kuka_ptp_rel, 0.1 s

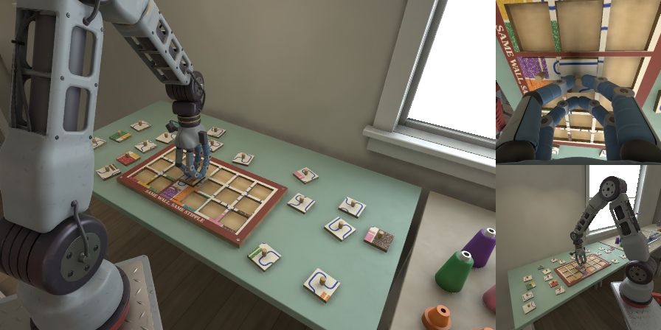R joints 44 21 122 -6 43 17, 597 -305 50, -13 2 -99, 55 -83 -9, 6, tips 18 -11 146, 18 12 145, -18 5 145, -18 -5 145. Torso joints 334. Base. Camera -123 -160 604, 74 -32 -59, -39 -92 1

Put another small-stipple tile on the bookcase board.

PTP_REL {A1 0.03, A2 0.14, A3 -0.03, A4 0.31, A5 -0.18, A6 -0.28}
GRIP(0.0)
